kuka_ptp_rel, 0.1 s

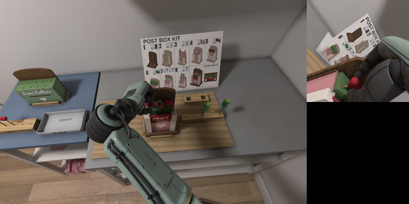R joints -29 10 97 -52 -84 33, 612 89 1023, 9 -49 -87, 94 -26 24, 12, tips 19 34 148, 21 78 150, 8 53 80, -13 50 72. Torso joints 815. Base. Camera 283 143 1506, 56 -12 -82, -28 -96 -5

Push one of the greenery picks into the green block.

PTP_REL {A1 -0.01, A2 0.14, A3 0.66, A4 0.06, A5 -0.49, A6 -0.62}
GRIP(12.8)
SET_ring({ring_x 0.0, ring_y -0.5, ring_z 2.0})
